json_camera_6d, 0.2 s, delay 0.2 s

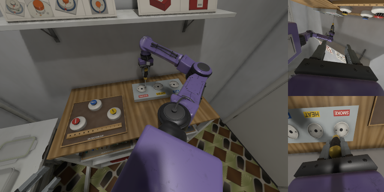R 11 -169 726, 0 65 76, -95 25 -21, 30. L -344 289 349, 46 -63 62, -89 -34 30, 60. Base. Head -62 49. Camera 646, 0 -66 -75
{"right": {"position": [0.011, -0.169, 0.726], "rotation": [0.323, 0.718, -0.616, -0.946, 0.246, -0.210], "gripper": 0.030}, "left": {"position": [-0.344, 0.289, 0.349], "rotation": [-0.021, 0.694, 0.719, -0.889, -0.343, 0.305], "gripper": 0.060}, "base": [0.000, 0.000, 0.000], "head": [-1.091, 0.856]}

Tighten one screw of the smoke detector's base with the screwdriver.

{"right": {"position": [0.007, -0.169, 0.729], "rotation": [-0.587, 0.612, -0.529, -0.809, -0.444, 0.384], "gripper": 0.020}, "left": {"position": [-0.344, 0.289, 0.349], "rotation": [-0.021, 0.695, 0.719, -0.889, -0.343, 0.305], "gripper": 0.060}, "base": [0.000, 0.000, 0.000], "head": [-1.090, 0.856]}
